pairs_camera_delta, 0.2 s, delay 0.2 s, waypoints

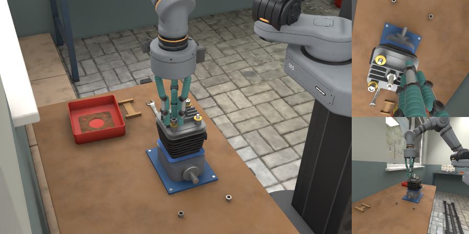R -5 1 1076, 0 79 61, -6 61 -79, 21. Base. Camera 852, 0 -80 -61

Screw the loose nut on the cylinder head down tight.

position x=+0 y=+0 z=+0 rotation rx=+0.0 ry=+0.1 rz=+0.1 grip=-1 | base forward=+0 left=+0 turn_left=+0.0
